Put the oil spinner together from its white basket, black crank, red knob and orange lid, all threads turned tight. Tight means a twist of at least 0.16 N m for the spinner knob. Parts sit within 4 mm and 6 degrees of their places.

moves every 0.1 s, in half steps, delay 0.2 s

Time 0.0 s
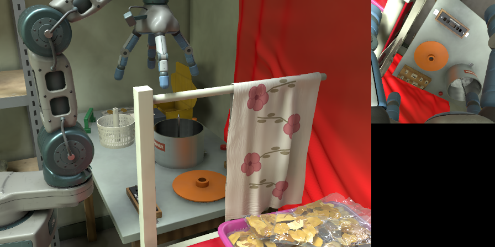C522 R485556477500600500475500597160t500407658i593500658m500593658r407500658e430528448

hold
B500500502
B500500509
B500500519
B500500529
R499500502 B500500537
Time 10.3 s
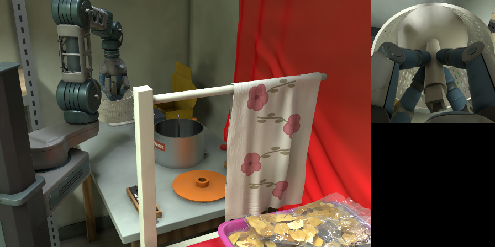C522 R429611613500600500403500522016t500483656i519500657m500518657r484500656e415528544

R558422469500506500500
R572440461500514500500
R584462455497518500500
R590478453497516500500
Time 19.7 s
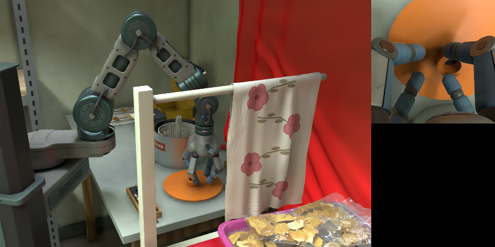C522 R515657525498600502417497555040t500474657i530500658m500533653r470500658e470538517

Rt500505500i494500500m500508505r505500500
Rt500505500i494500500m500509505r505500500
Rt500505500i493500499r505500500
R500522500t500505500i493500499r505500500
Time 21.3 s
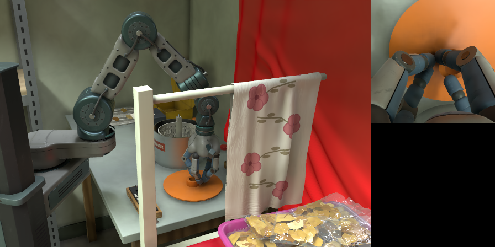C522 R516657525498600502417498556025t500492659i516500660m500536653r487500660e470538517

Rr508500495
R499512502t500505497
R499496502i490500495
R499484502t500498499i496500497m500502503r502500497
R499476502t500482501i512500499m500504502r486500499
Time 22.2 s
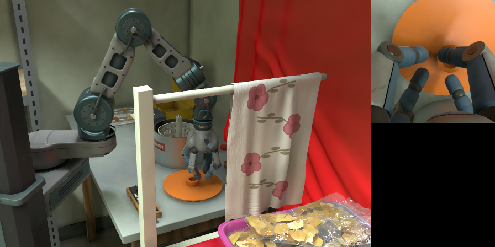C522 R514652525500600500417500556054t500467658i532500658m500540657r467500658e464535518

R475494504
R476496502
R484496501
R493498500r501500500
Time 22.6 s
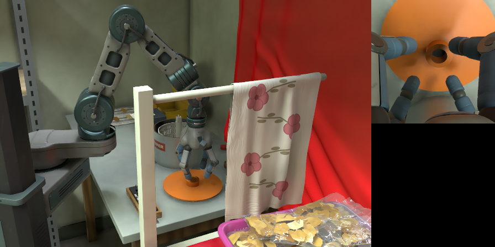C522 R509651525500600500417500556064t500458657i541500658m500541657r458500657e460533518

hold
hold
R500512500
R499524502t500505500i495500500m500495500r504500500
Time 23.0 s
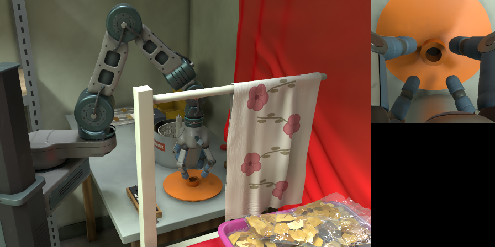C522 R508650525500600500417500556064t500458657i542500657m500541657r458500657e459532518

R499532502
R500534500t500505500i495500500r504500500
R500530500t500505500i495500500m500495500r504500500
R500524500t500505500i495500500m500495500r504500500
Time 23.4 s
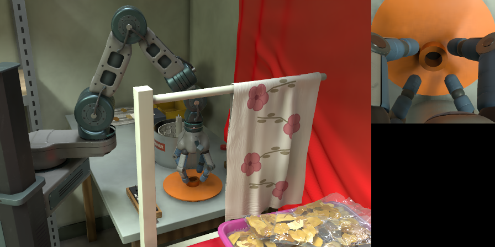C522 R508656526500600500417500556055t500463657i537500657m500537657r462500657e464534519

Rt500505500i495500500r504500500
R500504500t500505500i495500500m500495500r504500500
Rt500505500i495500500m500495500r504500500
Rt500505500i495500500r504500500
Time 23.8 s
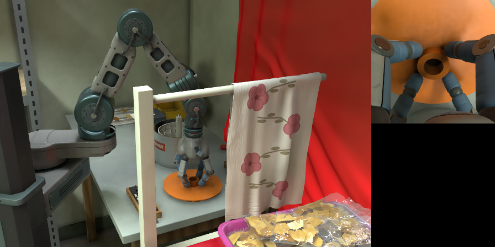C522 R508659526500600500417500556045t500469657i532500657m500532657r466500657e466536519

Rt500499500i498500500m500495500r504500500
Rt500499500i501500500m500500501r504500500
Ri501500500m500501500r504500501
Ri498500499m500499499r499500500
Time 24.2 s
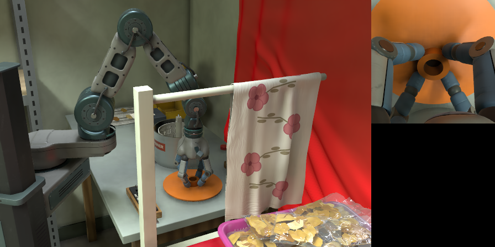C522 R508659526500600500417500556040t500469658i530500658m500529658r471500657e466536519

Rt500509497i486500495m500486495r511500496
Rt500515494i477500490m500477490r520500490
R500498500t500513494i479500491m500480491r518500491
R500484500t500514494i478500490m500478490r520500490
R500464500
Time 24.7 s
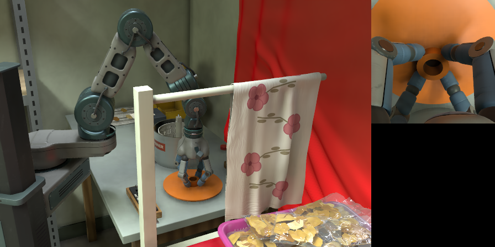C522 R508660526500600500417500556036t500472657i528500657m500527657r473500657e466536519

R500436500
R500412500t500514494i476500489m500476489r521500490
R500396500t500516493i474500487m500473486r524500488
R498390499t500518492i471500485m500471484r527500486
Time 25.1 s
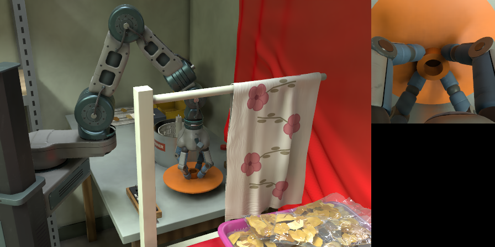C522 R508647526500600500417500556035t500472657i528500657m500527657r473500656e456531517

R499388502t500519491i469500483m500469483r528500485
R497390510
R492398531
R486410555
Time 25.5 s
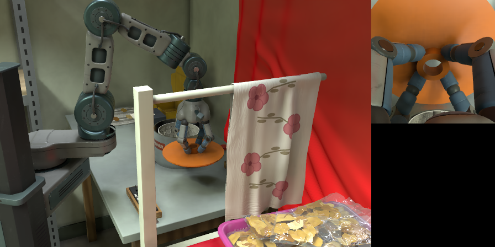C522 R507624526501600500417500556035t500472656i527500657m500526657r473500656e442528515

R482436581
R478464599500498500500
R474486608
R473494610502498501500
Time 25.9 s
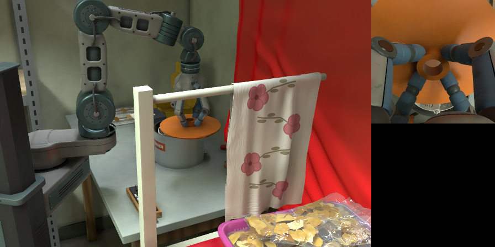C522 R504610542501600500417501555035t500472656i527500657m500526657r473500656e436528520

R473500610
R474500608500498500500
R475500604500498500500
R476504592
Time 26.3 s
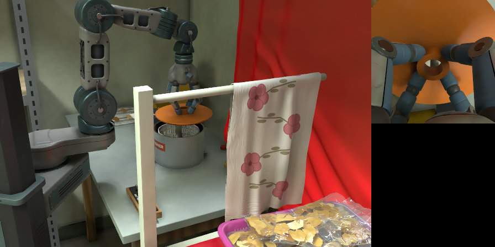C522 R498609565500600500416500555035t500472656i527500657m500526657r473500656e437528529

R484516561502498501500
R493522530
R498516509
R500506503
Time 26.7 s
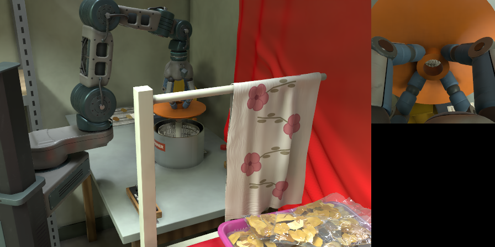C522 R494612579500600500416500553035t500472656i527500657m500526657r473500656e439529537

hold
hold
R500514497
R500528497
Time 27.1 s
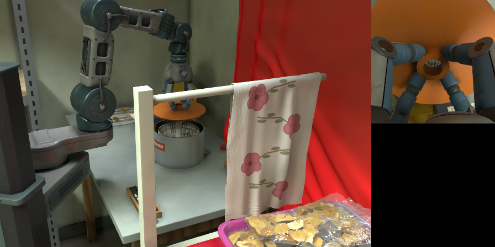C522 R494613579500600500416500553035t500472656i527500657m500526657r473500656e439529537

R501536498
R500538500
R500538500
R500536500
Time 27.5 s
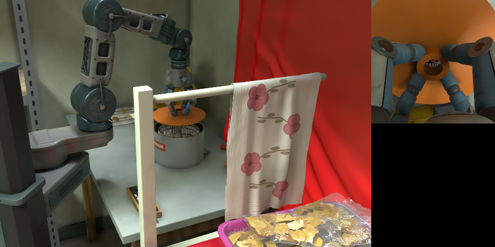C522 R494620579500600500416500554035t500472656i527500657m500526657r473500656e441529538

R500532500
R498530499t500514494i476500488m500476488r521500490
R498526499t500505498i492500497m500491497r507500497
R500518500t500499500i501500500m500501500r499500500
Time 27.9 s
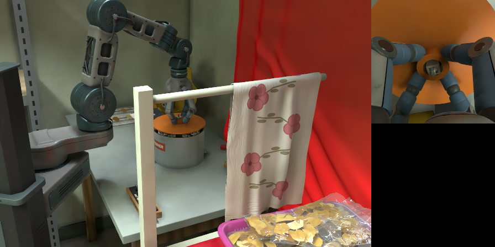C522 R494628579499600500416500554035t500472656i527500657m500526657r473500656e443530540

R500510500t500497500i503500500m500503500r497500500
Rt500495500i505500500m500505500r495500500
Rt500487500i514500500m500515500r487500500
Ri515500500m500517500
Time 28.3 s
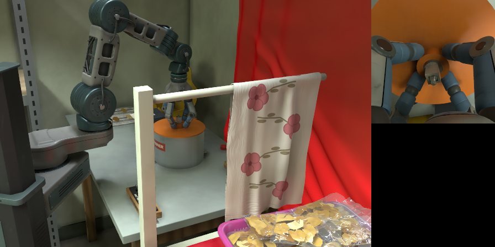C522 R494630579500600500416500554041t500469657i530500657m500529657r470500657e444530540

Rt500493501i515500500m500517500r491500501
R498500499i511500500m500512500
R498490499
R500474500t500502499i497500499m500497499r504500499
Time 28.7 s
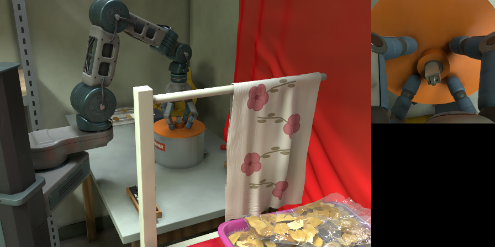C522 R494630579500600500416500554069t500459657i546500657m500546657r459500657e444530540

R502448501t500507498i485500498m500485498r512500497
R500424500t500502500i499500500m500498500r502500500
R502412514t500510501i491500501m500490501r509500501
R506412532501500498500i491500501m500491501r502500501
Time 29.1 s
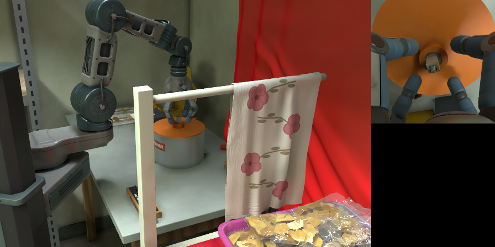C522 R494620579500600500416500554058t500463656i539500656m500540656r466500656e440529538

R512436561502500497500t500504501i490500501
R517468588504498495500t500503499i497500499m500496499r504500499
R520492603505498496500t500513495i484500494m500484494r520500493
R520500607505498496500t500503499i497500499m500498499r502500499
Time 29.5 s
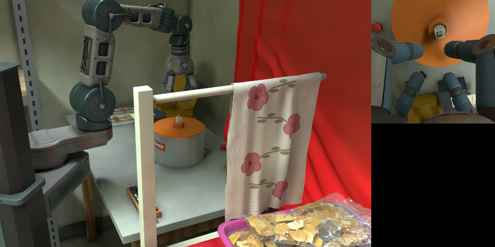C522 R497606590502600502415501553044t500469658i532500657m500532657r468500657e441530543

R519500604506500495500t500508497i485500495m500486495r511500495
R521502606506500495500t500494503i504500503m500504503r492500504
R521506606506500495500
R521510606506498495500r493500504
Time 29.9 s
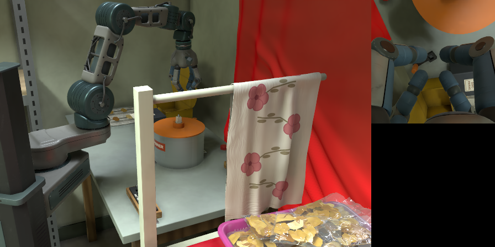C522 R501606613505600505415501553027t500477655i522500654m500523654r478500654e448536557

R519520602506498495500
R520532597506500495500t500499500
R518552589505500496500
R517568580
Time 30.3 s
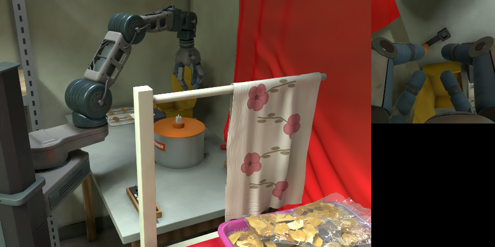C522 R505610634508599509415502552038t500471658i529500657m500529657r471500658e453547573

R514584565504498498500
R511594548
R508594529
R505592516501500498500
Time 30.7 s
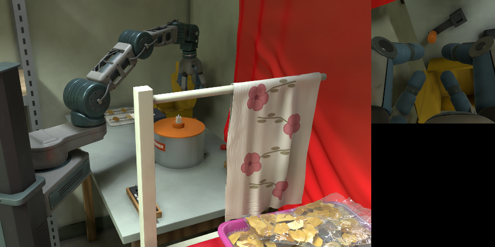C522 R507627648508599510414502551039t500471658i529500657m500529657r471500658e458562585

R502574507
R500548503
R502524501
hold
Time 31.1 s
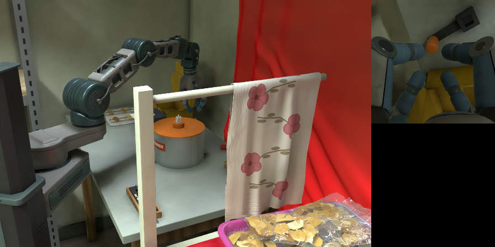C522 R508642651509599511414502551039t500471658i529500657m500529657r471500658e459567587

R501502498
hold
hold
R502508504500504500500
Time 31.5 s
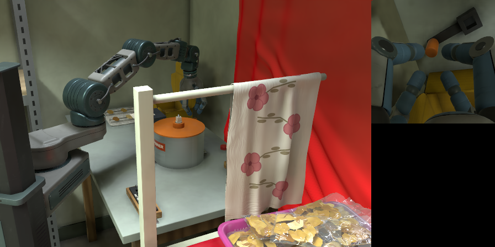C522 R508643651509599511414502552039t500471658i529500657m500529657r471500658e459567587

R505518506502510501500
R506532509502514501500
R508542509502518501500t500505500i495500500m500495500r505500500
R507546508
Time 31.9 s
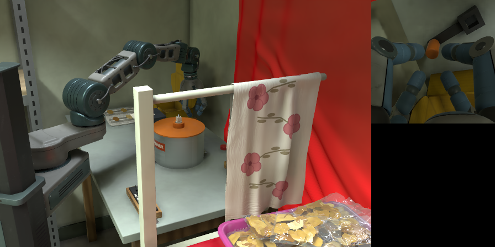C522 R509647652509599511418501557039t500471658i529500657m500529657r471500658e459571588

R504546505t500505500r505500500
R502536501t500505500i495500500m500495500r506500500
R500526500t500505500i495500500m500495500r505500500
R498514499t500505500i495500500r505500500
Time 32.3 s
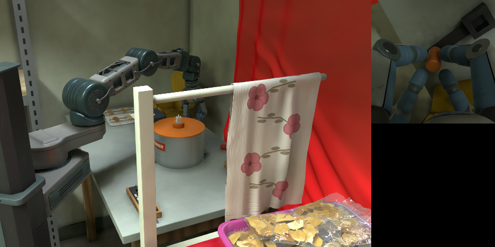C522 R510656653509599511421501561028t500477658i524500657m500524657r477500658e460577590

Rt500506500i495500500m500495500r506500500
R500500500t500506500i495500500m500495500r506500500
Rt500501500i500500499m500498500r501500500
Rt500509495i487500493m500487493r514500493
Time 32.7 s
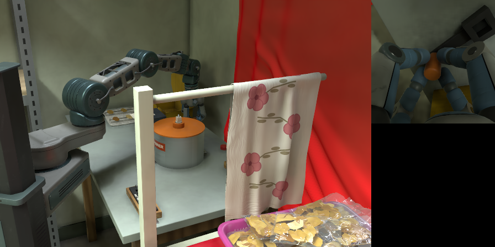C522 R510658653509599511421501561019t500482658i520500658m500520658r481500658e460577590

Rt500517489i474500484m500474484r526500483
Rt500524485i465500477m500466476r535500475
Rt500522486i467500478m500467477r533500476
R500496500r533500477
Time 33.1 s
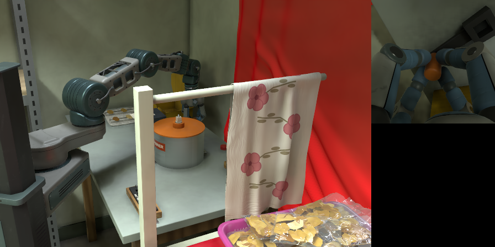C522 R510658653509599511421501561015t500484657i518500657m500518657r483500657e461577590

R500484500m500468478
R500468500500502500500
R500442497
R499418492500504500500
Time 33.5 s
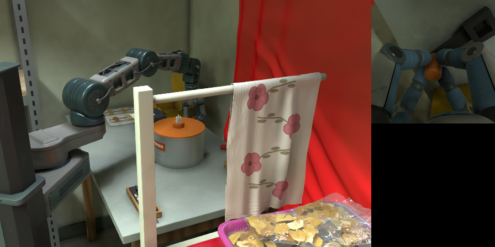C522 R510655653509599511421501561015t500484656i518500657m500518657r484500657e460576590

R497404480500508500500
R496398472499512502500
R497396470499514502500
R496396469500514500500
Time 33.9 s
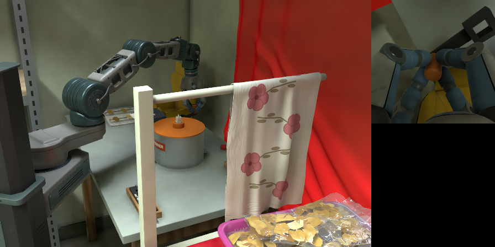C522 R509636649510599510424500565015t500484656i518500657m500518657r484500657e458565586

R494400461500514500500
R493408450499516502500
R493426440499526502500
R490444433499538502500
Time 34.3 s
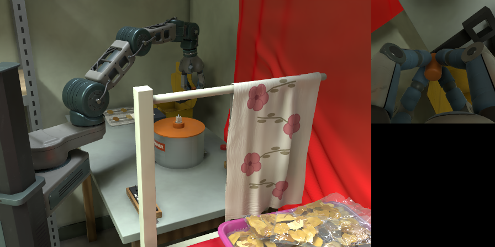C522 R508615641511599510432500573015t500484656i518500657m500518657r484500657e454553580

R490460430499552502500
R490476427499564502500
R490490420497570500500
R489496412498572499500
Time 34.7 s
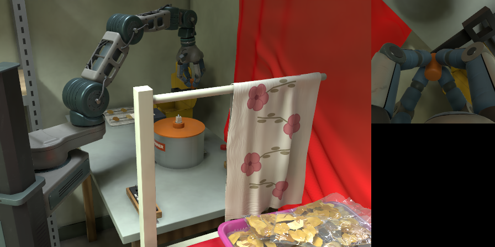C522 R507605626513599506462499593015t500484656i518500657m500518657r484500657e448542571

R488500406498572499500
R488502403499572502500
R488502403499572502500
R488502403499572502500
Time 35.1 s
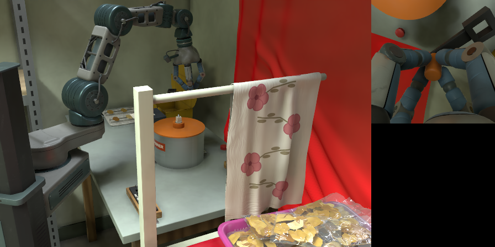C522 R504605607514599499514499599015t500484656i518500657m500518657r484500657e441535562

R489500404499572502500
R491500406499570502500t500521487m501467477
R490500410497566500500
R488500419497560500500
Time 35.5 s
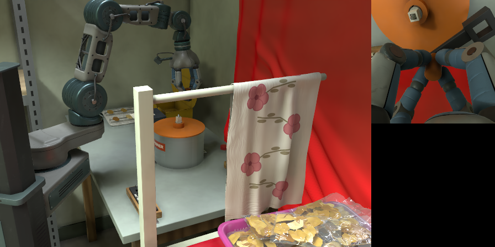C522 R502605586511599492562499579015t500484656i518500657m500518657r484500657e436531553

R493500440499546502500
R497502460499530502500
R499502482499514502500
R499500494
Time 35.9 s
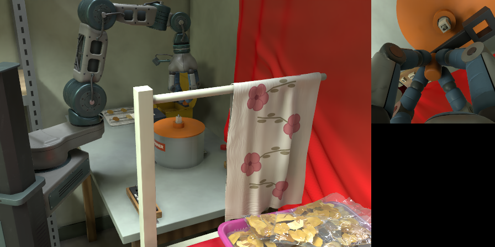C522 R500605573507599488585500553015t500484656i518500657m500518657r484500657e433530549

hold
hold
R502506487
R506514472
R511520458
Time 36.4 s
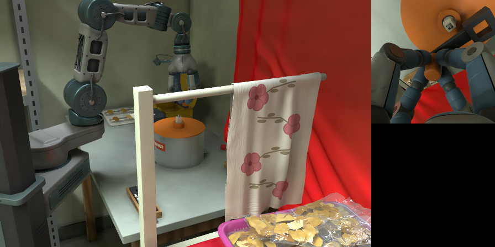C522 R500605572507599488586501552015t500484656i518500657m500518657r484500657e433530549

R512524457
R508526466
R504524481
R500522493
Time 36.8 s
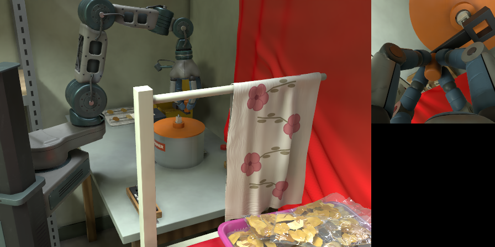C522 R502610563507599488586501552015t500484656i518500657m500518657r484500657e434529545

R500522500
R500520500t500520488m501467477
R500518500m501467477
R500516500m501467476
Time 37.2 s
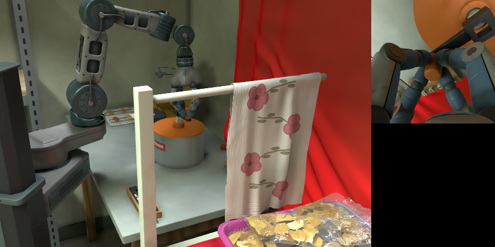C522 R503615562507599488586501552015t500484656i518500657m500518657r484500657e435529546

R499518502m501467477
R499520502m501467477
R499518502m501467477
R499510502m501467477
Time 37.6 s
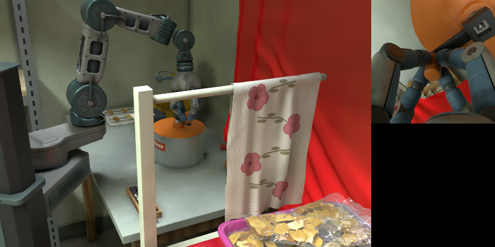C522 R503619562507599488586501552015t500484656i518500657m500518657r484500657e436530546

R500504500m501467477
Rm501467477
Rm502467477
Rt500516492i475500485m501474484r526500484
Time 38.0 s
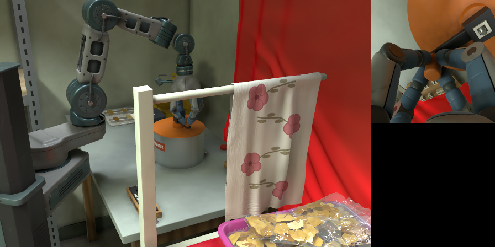C522 R503621562507599488586501552015t500484656i518500656m500518657r484500657e436530546

Rt500505498i491500496m500491496r509500496
Rt500499500i501500500m500501500r499500500
Rt500497500i503500500m500503500r497500500
Rt500495500i505500500m500505500r495500500
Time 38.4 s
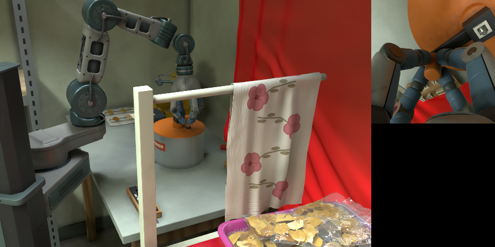C522 R503621562507599488586501552017t500482657i519500657m500519657r482500658e436530546

Rt500489500i511500500m500510500r489500500
Rr490500500
Rt500494500i506500500m500506500
Rr497500500
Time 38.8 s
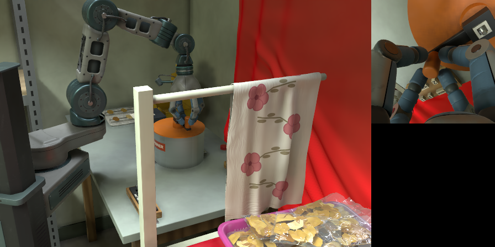C522 R503621562507599488586501552035t500473657i528500657m500527657r474500658e436530546

hold
R500498500
R500486500503500500500
R500468500506500502500
R501442498511500506500
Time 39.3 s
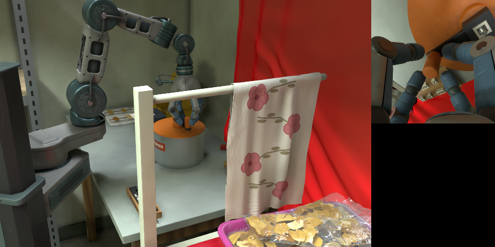C522 R503620562507599488586501552039t500471657i530500657m500529657r471500658e436530546

R506424502514498508500t500494500i505500500m500505500r495500500
R521426516513486510500
R538442533511470508500m500505500
R554468551505452506500
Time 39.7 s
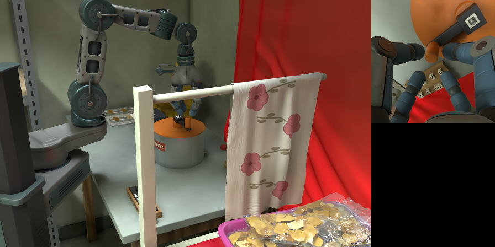C522 R503607563503600496585499553043t500469657i531500657m500531657r469500658e436529542

R564488561502438501500
R571502568500430500500
R572510567500430500500
R566520562502430501500
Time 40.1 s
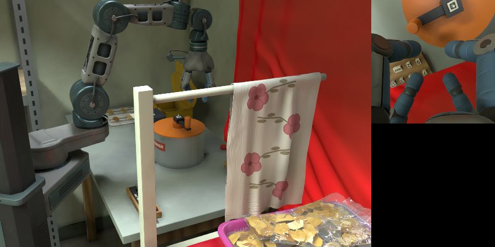C522 R515601574500600499559500580050t500465657i534500657m500534657r466500658e451534547

R560528557503430500500
R553536550501428498500
R548544546501428498500
R540554540501430498500
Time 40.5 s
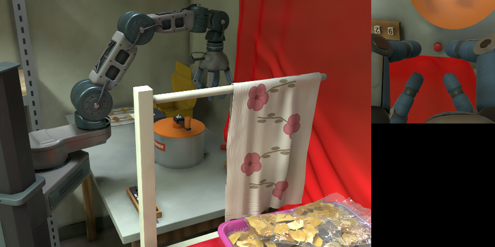C522 R528605587499600500512500599050t500465657i534500657m500535657r466500658e467545554

R535564534501430498500
R530572527501430498500
R523580522501430498500
R516588515501430498500
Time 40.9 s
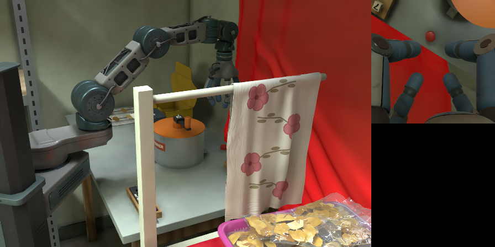C522 R536617595499600500461500592050t500465657i534500657m500535657r466500658e476556558

R508594509501430498500
R503596502501436498500
R502588501501442498500
R500566500501456498500
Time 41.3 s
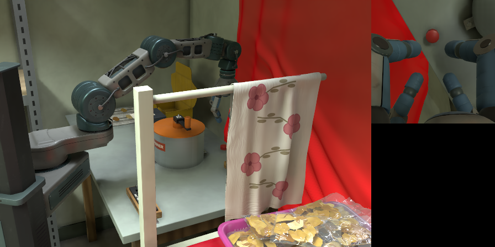C522 R539637597500600500421500561050t500465657i534500657m500535657r466500658e479562560

R500544500500472500500
R500520500500486500500
hold
hold
